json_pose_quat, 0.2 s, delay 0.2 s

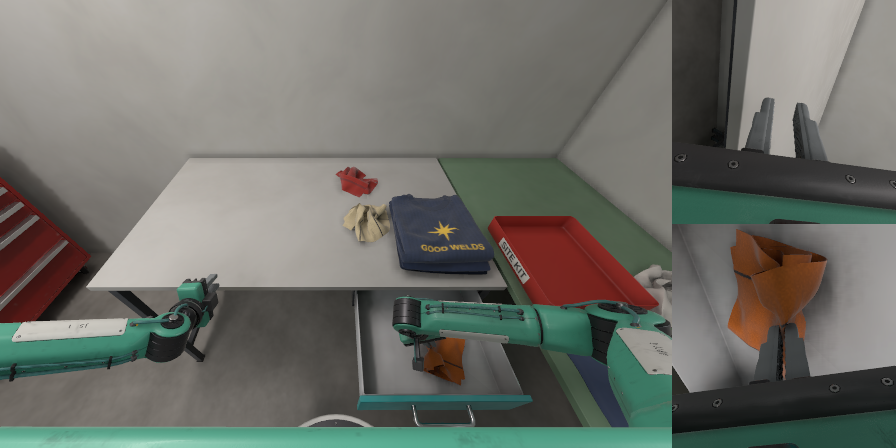R 400 -278 706, 0 -50 -87, -1 87 -50, 4. L 509 347 860, 88 4 -46, 46 4 89, 20. Base. Head 0 45. Camera 136 1 1469, 71 0 -71, 0 -100 0
{"right": {"position": [0.400, -0.278, 0.706], "rotation": [0.002, 0.007, -0.966, 0.258], "gripper": 0.004}, "left": {"position": [0.509, 0.347, 0.860], "rotation": [0.360, 0.585, 0.625, 0.371], "gripper": 0.020}, "base": [0.000, 0.000, 0.000], "head": [0.001, 0.785]}

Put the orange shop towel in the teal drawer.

{"right": {"position": [0.400, -0.258, 0.678], "rotation": [0.001, 0.007, -0.950, 0.312], "gripper": 0.006}, "left": {"rotation": [0.361, 0.585, 0.624, 0.372]}, "head": [0.001, 0.786]}
